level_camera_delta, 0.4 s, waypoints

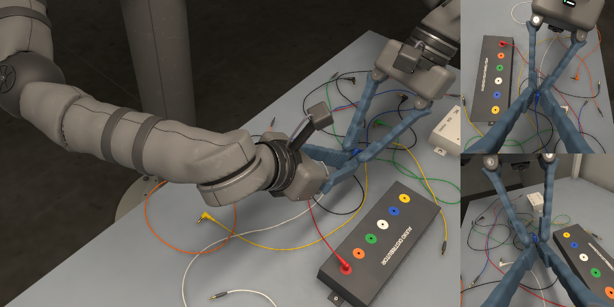R 181 512 430, 75 50 44, 53 -4 -85, 2. L 200 492 443, -42 85 -30, -62 -3 78, 13. Camera 594, 0 75 66, 100 0 0

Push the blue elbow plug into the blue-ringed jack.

R500500500500500500515 L500500500500500500487
